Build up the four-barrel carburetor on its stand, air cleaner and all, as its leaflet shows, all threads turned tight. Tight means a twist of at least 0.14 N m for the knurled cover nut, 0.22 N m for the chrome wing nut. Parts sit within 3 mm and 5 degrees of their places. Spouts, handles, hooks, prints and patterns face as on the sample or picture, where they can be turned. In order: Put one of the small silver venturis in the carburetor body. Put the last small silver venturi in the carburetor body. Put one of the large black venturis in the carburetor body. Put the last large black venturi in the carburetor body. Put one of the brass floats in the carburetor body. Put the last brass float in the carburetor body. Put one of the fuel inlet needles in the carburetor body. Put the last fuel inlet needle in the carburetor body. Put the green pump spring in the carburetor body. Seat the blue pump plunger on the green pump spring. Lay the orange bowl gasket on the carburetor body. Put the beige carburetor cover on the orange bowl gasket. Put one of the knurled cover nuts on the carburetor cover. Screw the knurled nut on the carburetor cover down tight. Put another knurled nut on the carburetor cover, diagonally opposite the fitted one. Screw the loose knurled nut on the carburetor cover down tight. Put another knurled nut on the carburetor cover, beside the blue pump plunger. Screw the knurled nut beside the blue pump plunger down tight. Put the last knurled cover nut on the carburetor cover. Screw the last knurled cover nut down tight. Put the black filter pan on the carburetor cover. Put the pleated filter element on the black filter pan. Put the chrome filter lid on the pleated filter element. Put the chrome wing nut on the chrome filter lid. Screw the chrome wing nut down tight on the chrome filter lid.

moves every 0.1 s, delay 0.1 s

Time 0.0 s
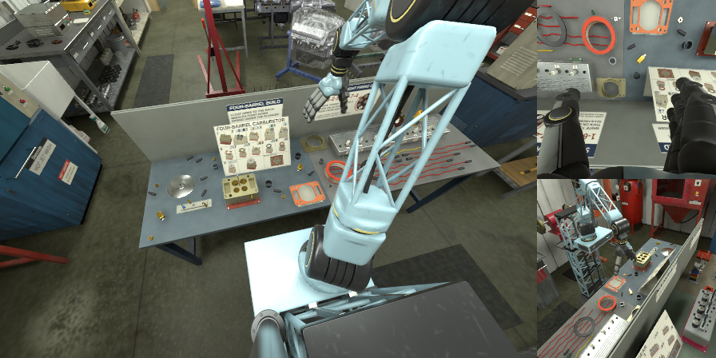C556 R567632433500600500402500479152t500408676i530590678m500590678r470590678e555512330

hold
R500502500
R500507500e500507500
R500515500e500515500
R500522500e500521500
R500527500e501523502
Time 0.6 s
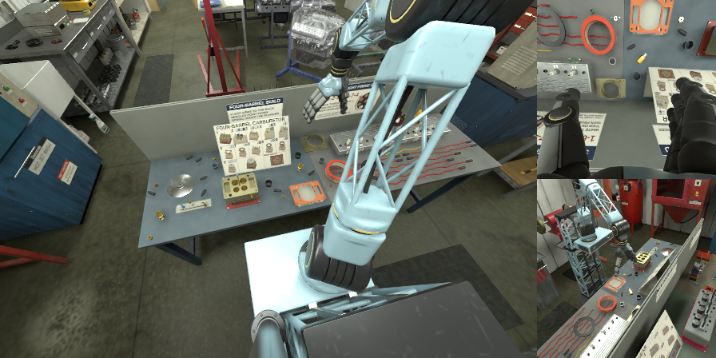C556 R567632433500600500402500479152t500408676i530590678m500590678r470590678e555512330

R500527500e501523502
R501524500e500522500
R501520500e499521499
R500520499e500521499
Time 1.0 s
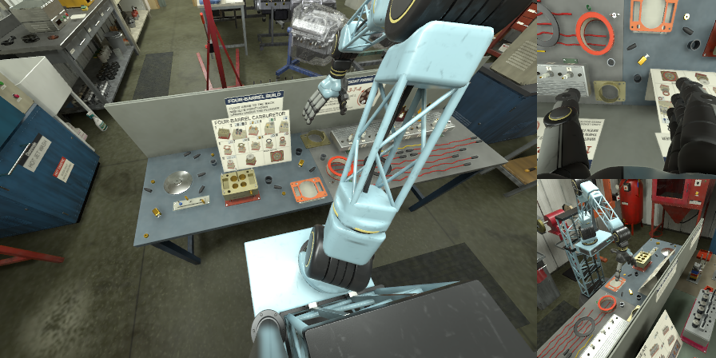C556 R567634433500600500402500479152t500408676i530590678m500590678r470590678e555513331

R500521500e500521500
R500521500e500521500
R500519500e500521499
R500520500e500522499
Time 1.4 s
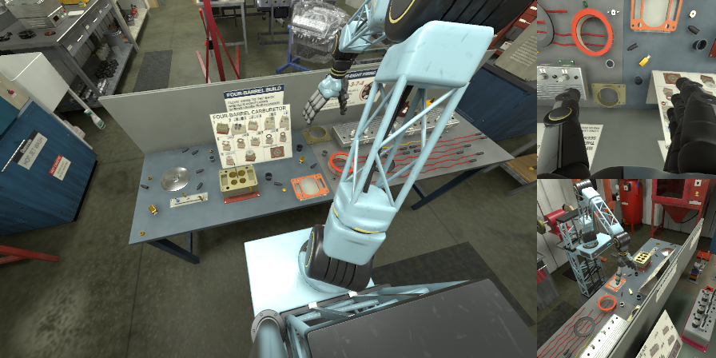C556 R567634433500600500402500479152t500408676i530590678m500590678r470590678e555513331

R500522500e500523500
R500521500e500522499
R500514500e499519497
R500506500
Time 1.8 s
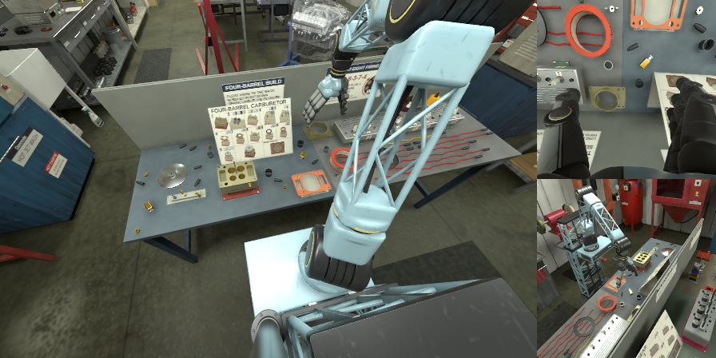C556 R567633433500600500402500479152t500408676i530590678m500590678r470590678e555513330

hold
hold
hold
hold
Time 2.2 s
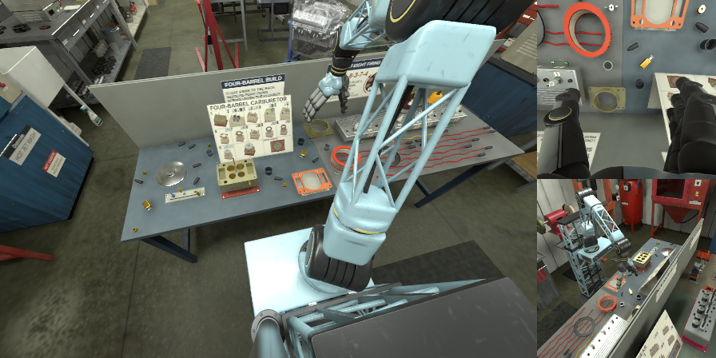C556 R567632433501600500402500479152t500408676i530590678m500590678r470590678e555512330

hold
Ri500505498r500505498
Ri500516492r500516492
Ri500522488r500522488
Ri500523486r500523486
Ri500516489r500516489
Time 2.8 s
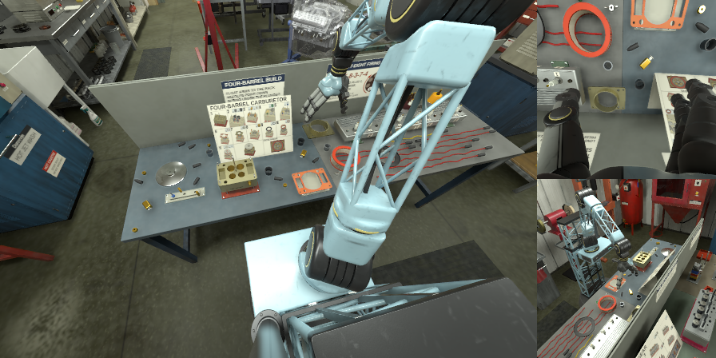C556 R567632433500600500402500479152t500408676i530607670m500590678r470607670e555512330

Ri500513490r500513490
Ri500509493r500509493
hold
Ri500503497r500503497
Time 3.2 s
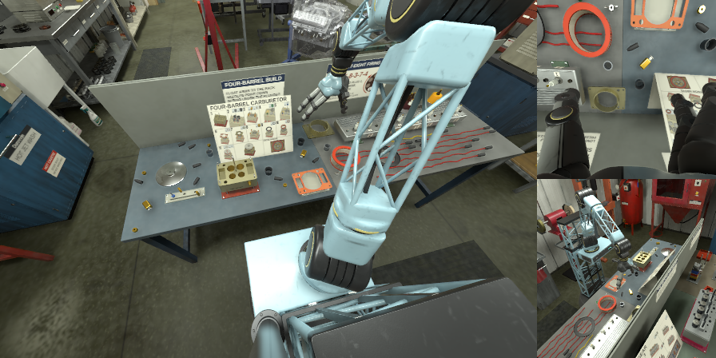C556 R567632433500600500402500479152t500407676i530624658m500590678r470624658e555512330

R502505500i500501499r500501499
R505511500
R509520501500499500500
R512527502500497501500t500501500m500499500
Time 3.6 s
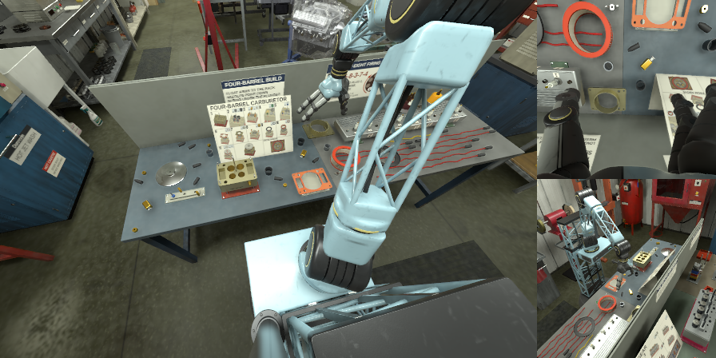C556 R568635434501600500402500479152t500407676i530625657m500590678r470625657e555513331

R515535502500495501500t500505500m500495500
R517541502500494501500t500508500m500492500
R518544502500494501500t500510500m500490500
R518544502500494502500t500511499m500490499
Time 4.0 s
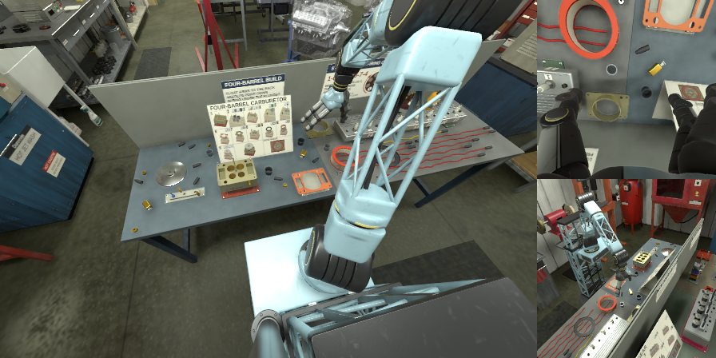C556 R574650434499600499404499472147t500414676i530625657m500584679r470625657e560517337

R518542502500493502500t500509499m500490499
R517539501500494501500t500508500m500489500
R514533502500495501500t500506500m500489500
R511526501t500506500m500489500
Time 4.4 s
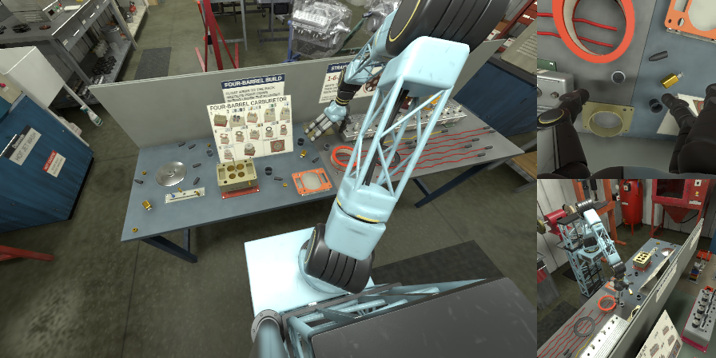C556 R581667435497600498407497464123t500424676i530625657m500571678r470625657e567524346

R507517501t500507500m500489500
R504510500501499500500t500508500m500489500
R502504500t500508499m500488500
R501502500500500500500t500509500m500488500
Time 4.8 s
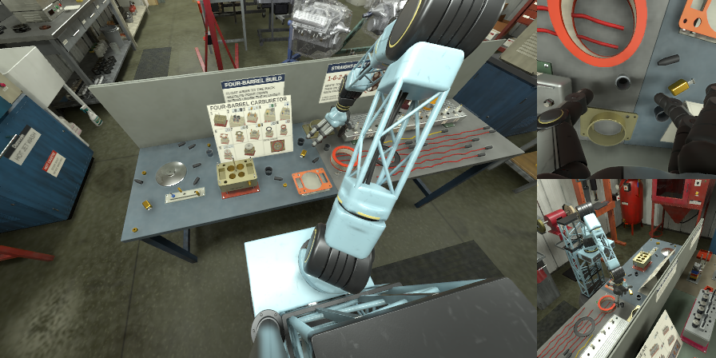C556 R584674435496600499408496462100t500433676i530625657m500556678r470625657e571529350

R500500500t500509500m500488500
Rt500509500m500488500
Rt500509500m500488500
Rt500509500m500488500
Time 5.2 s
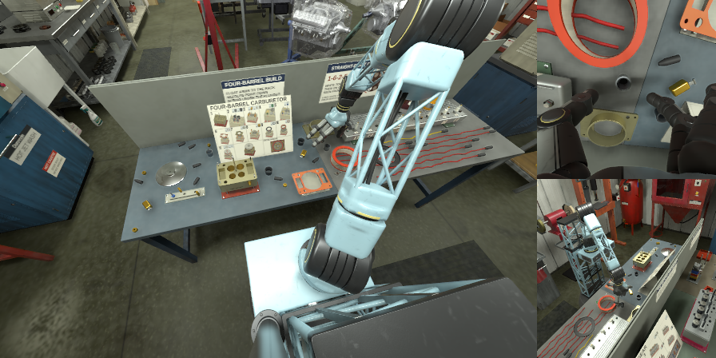C556 R584674435496600498408496462079t500441676i530625657m500544678r470625657e571529350

Rt500509500m500495500
Rt500510500m500495500
Rt500511500m500497500
Rt500512500
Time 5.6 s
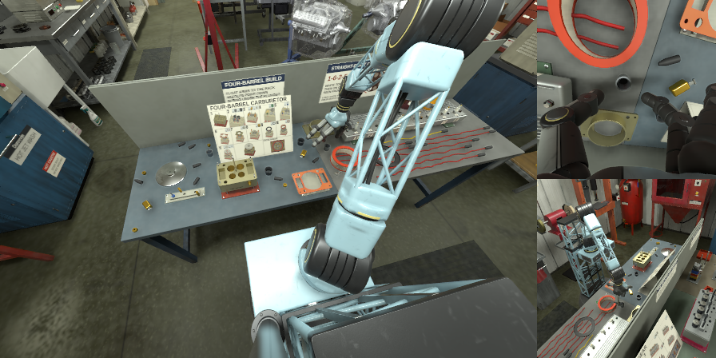C556 R584674435496600498408496462059t500452676i530625657m500535678r470625657e571529350

Rt500512500
Rt500505499i500498502m500490498r500498502
Rt500501500i500500501m500499500r500500501
Rt500502500m500501500
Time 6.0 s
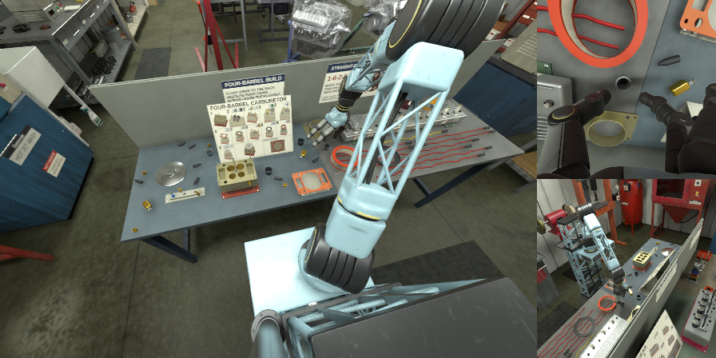C556 R584674435496600498408496462045t500461676i530624657m500530677r470624657e571529350

Rt500504500
Rt500504500
Ri500501499r500501499
hold
hold
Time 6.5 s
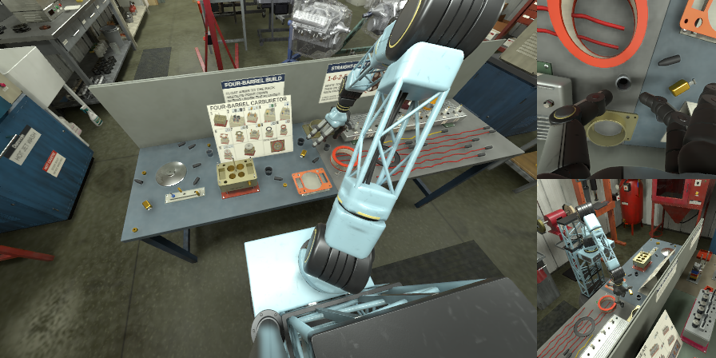C556 R584674435496600498408496462045t500464676i530623658m500533678r470623658e571529350

R502505500i500502498r500502498
R503510500
R503519500
R503525500
R502527500
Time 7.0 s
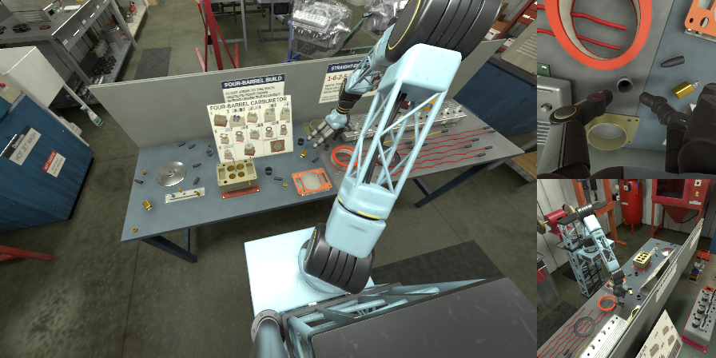C556 R585677435496600498408496462045t500465676i530623659m500533678r470623659e572531352

R501523500i500503497r500503497
R500516500
R500509500
R500504500
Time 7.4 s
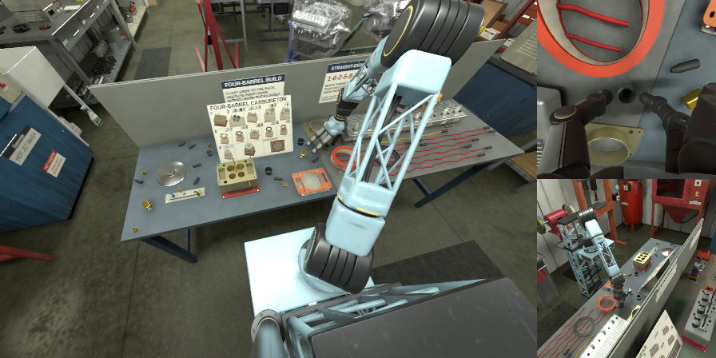C556 R585687435496600498408496462045t500465676i530623659m500533678r470623659e574535357

hold
hold
Rt500502500i500502498m500499500r500502498
Rt500505500m500496500
Rt500505500
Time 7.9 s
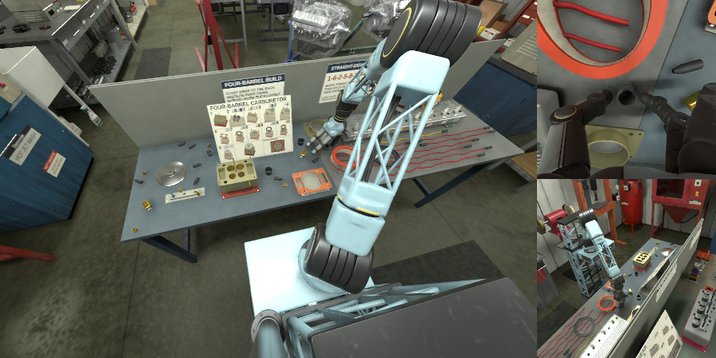C556 R585688435496600498408496462042t500466676i530622660m500532678r470622660e574536357

Rt500505500m500496500
Rt500505500m500496500
Rt500505500m500496500
Rt500505500m500496500
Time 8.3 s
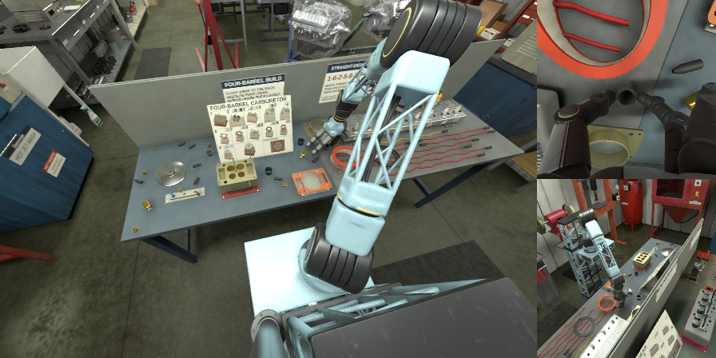C556 R585688435496600498408496462034t500471676i530621660m500528678r470621660e574536357

Rt500502499m500497499
Rt500505498i500500499m500491497r500500499
Rt500508497i500496503m500486495r500496503
Rt500509497i500493506m500486496r500493506
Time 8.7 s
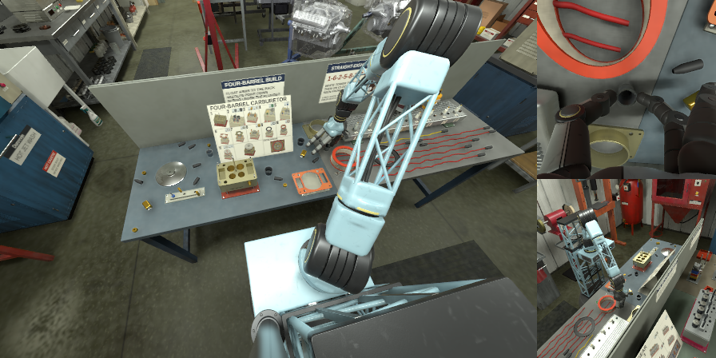C556 R585688435496600498408496462031t500472676i530620661m500527678r470620661e574536357

Rt500510497i500493505m500486496r500493505
Ri500495503r500495503
Ri500496503r500496503
Ri500493504r500493504
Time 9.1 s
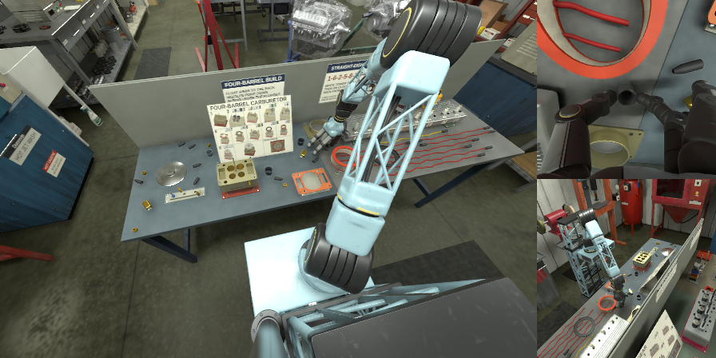C556 R585688435496600498408496462030t500473676i530610669m500526677r470610668e574536357

R500498500
R500493500i500496502r500496502
R499485499i500496502r500496502
R492475496i500495503r500495503
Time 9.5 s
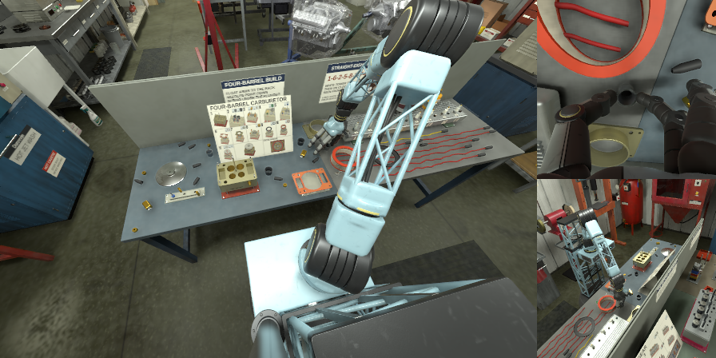C556 R585686435496600498408496462030t500473676i530604672m500526677r470604672e574535357

R484467492500501500500
R472463485500503500500
R463464480500504500500
R456468477500504500500
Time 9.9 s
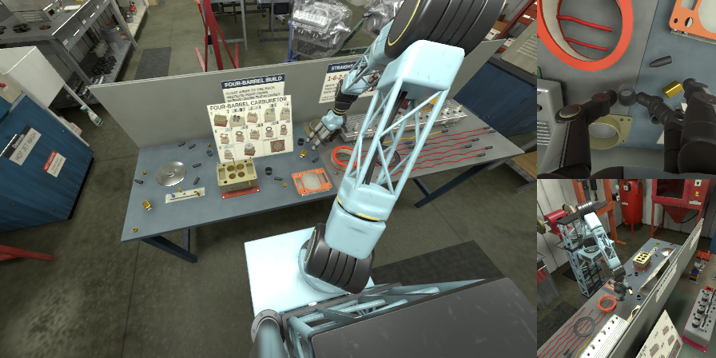C556 R577673431496600499407496464030t500473676i530600675m500526677r470600675e569527349

R454472475499503500500
R453475475499503500500e470478472
R453475475499504500500
R452475475499504500500
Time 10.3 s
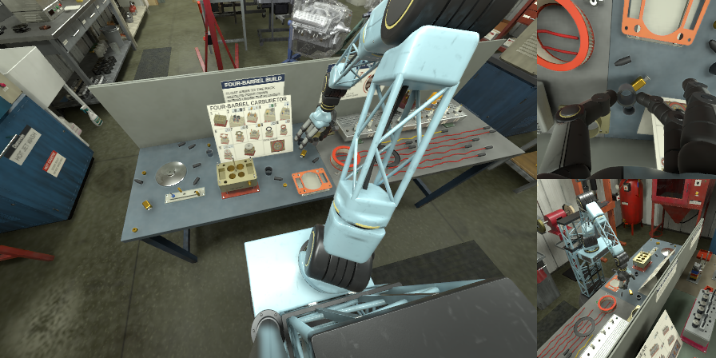C556 R558662422497600500405497469030t500473676i530599675m500526677r470599675e558517337

R453476475499504500500
R454476475500503500500
R453476475500503501500
R453475474499503501500
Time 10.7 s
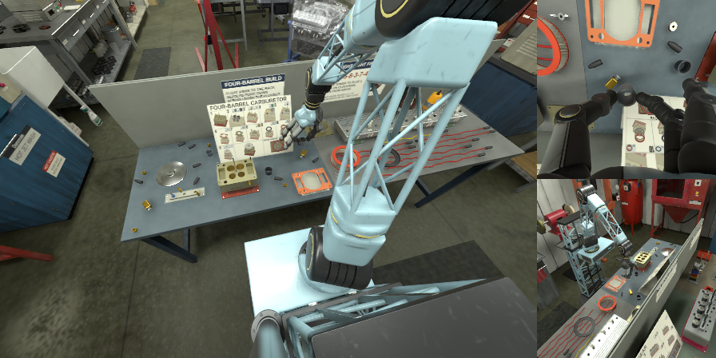C556 R539652411497600500403497474030t500473676i530599675m500526677r470599675e548509324

R452476475499504501500
R452476475499504500500
R452476475499504500500
R453476475499503500500
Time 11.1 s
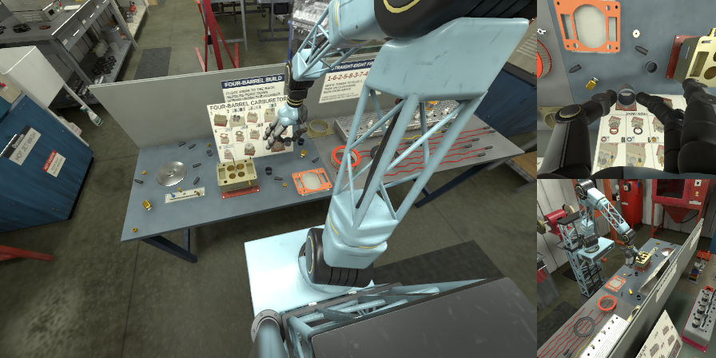C556 R519642401497600500402497480030t500473676i530599675m500526677r470599675e541504312

R453476475499503501500
R453476475500504501500
R453476475500504501500
R453476475499503500500
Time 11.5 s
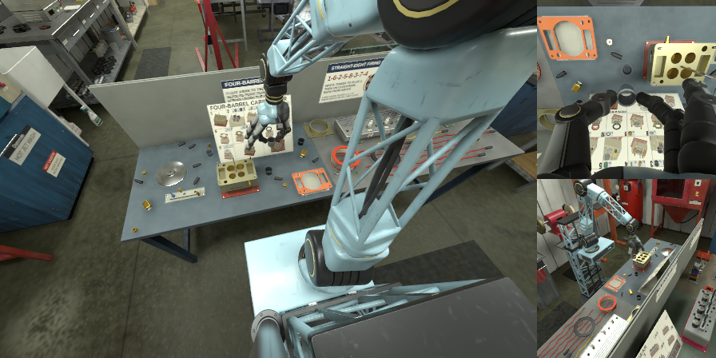C556 R500632391497600500401497485030t500473676i530599675m500526677r470599675e537501301

R453476475499503500500
R452477475499504501500
R452478475500504501500
R451485474499503501500
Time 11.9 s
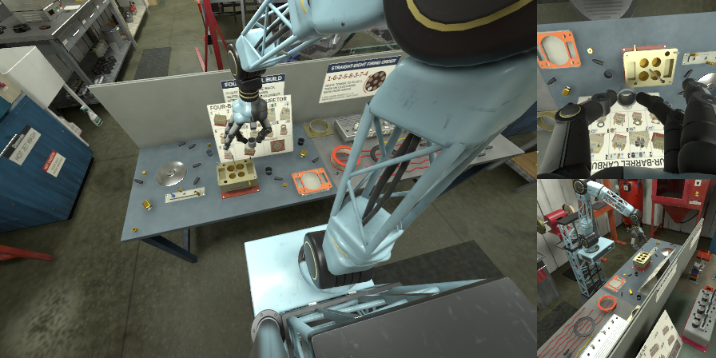C556 R480623381497600500401497490030t500473676i530599675m500526677r470599675e535500293

R451495474499503500500
R457515477499504500500
R466534483500504501500
R480549489500504501500
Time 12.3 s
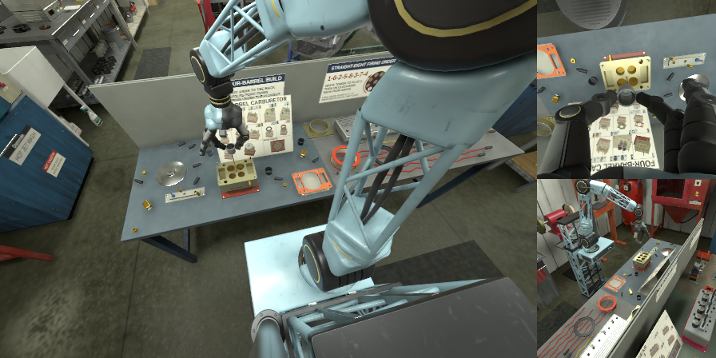C556 R462624371498600500400498495030t500473676i530599675m500526677r470599675e532500293

R490555495500503501500
R498556498500503501500
R500553500500503501500
R502544500500503501500
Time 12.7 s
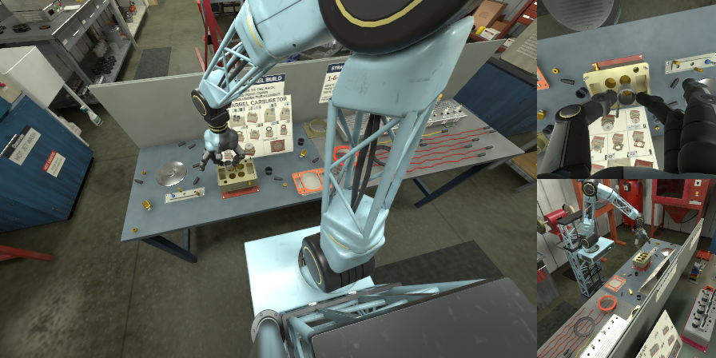C556 R457646369497600500400497500030t500473676i530599675m500526677r470599675e526503306

R501535500
R501523500
R501513500
R501505500
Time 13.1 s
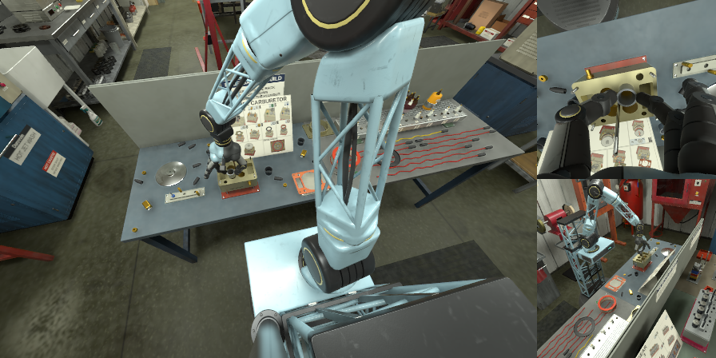C556 R457659369496600500400496502030t500473676i530599675m500526677r470599675e522507316

hold
R500500500
hold
hold
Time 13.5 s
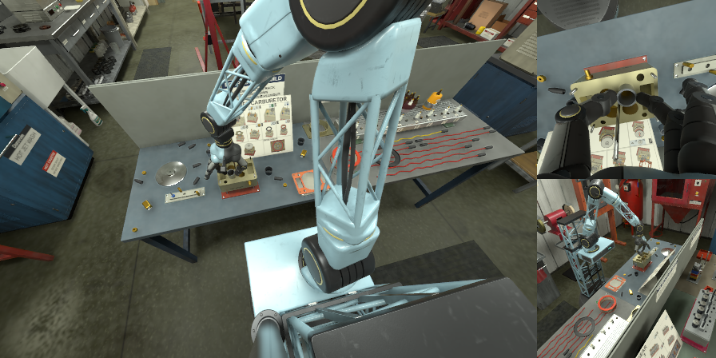C556 R457660369496600500400496502030t500473676i530599675m500526677r470599675e521507316

R501500502
R501500504
R501500504
hold
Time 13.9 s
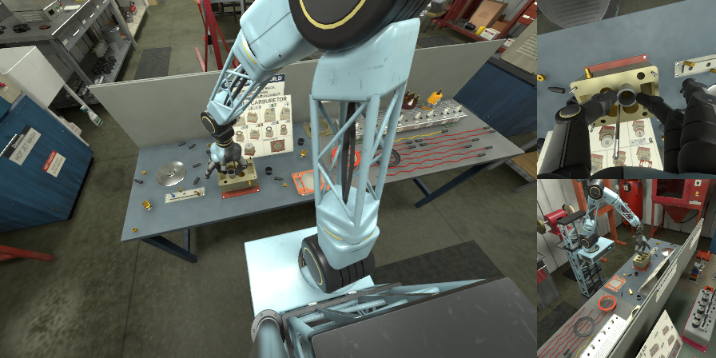C556 R458660370496600500400496502030t500473676i530599675m500526677r470599675e521508317

hold
hold
R500501500
R499503501
R499504501
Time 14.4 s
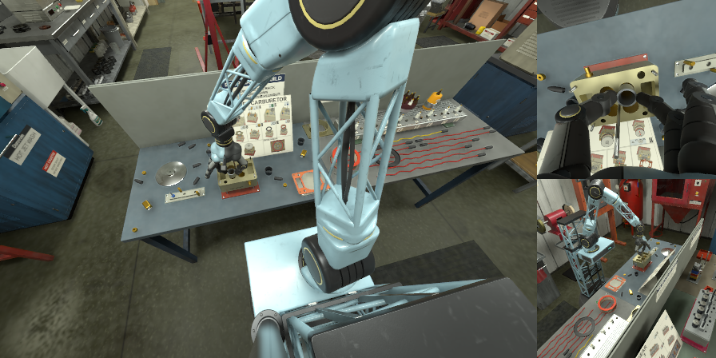C556 R458660370496600500400496502030t500473676i530599675m500526677r470599675e521508317

R499505501
R500505501
R500506500
R500506500
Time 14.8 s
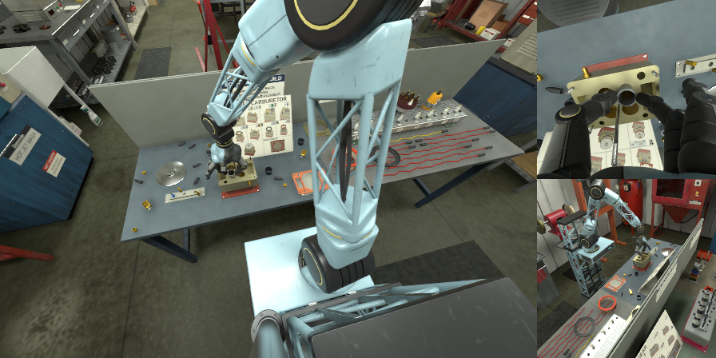C556 R457662371496600500400496502030t500473676i530599675m500526677r470599675e520509319

R500505500
hold
hold
hold
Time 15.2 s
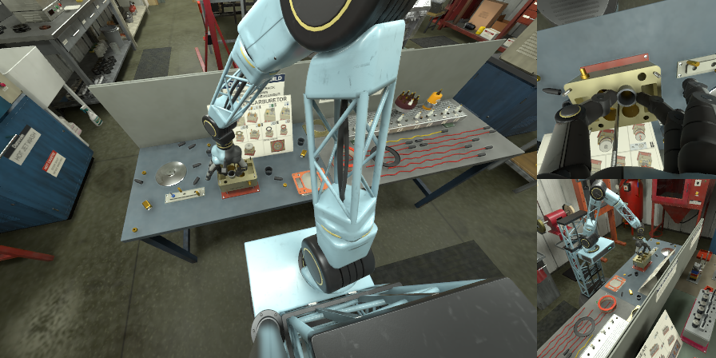C556 R457664371496600500400496502030t500473676i530599675m500526677r470599675e519509320

Rt500506498m500491497
Rt500501500m500498500
Rt500499500m500501500
hold
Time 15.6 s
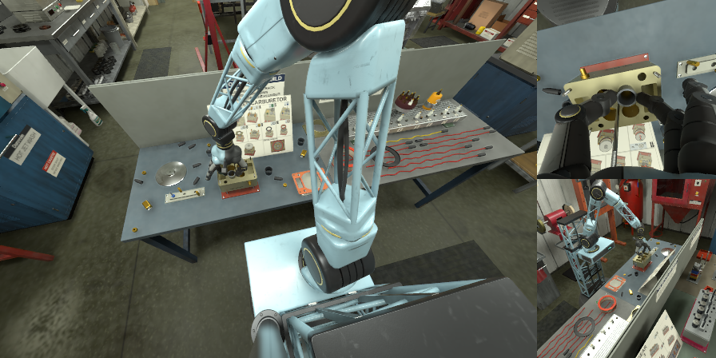C556 R457664371496600500400496502031t500472676i530599675m500527677r470599675e519509320

Rt500499500m500501500
Rt500499500
Rt500498500m500502500
Rt500497500i500510494r500510494
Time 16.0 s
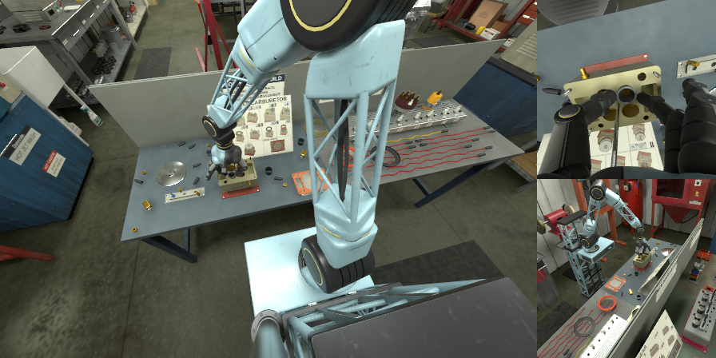C556 R457664371496600500400496502034t500471676i530599675m500528678r470599675e520509320

Rt500497500i500515491r500515491
Ri500515490r500515490
Ri500512491r500512491
Ri500506495r500506495
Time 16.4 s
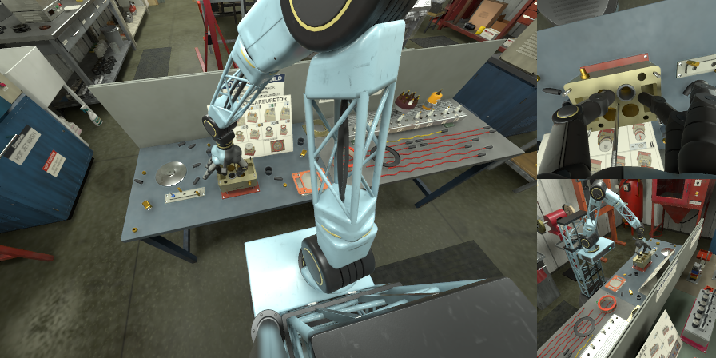C556 R457664371496600500400496502039t500468676i530613667m500530678r470613667e520509320

Ri500508494r500508494
hold
hold
R500494500i500505496r500505496
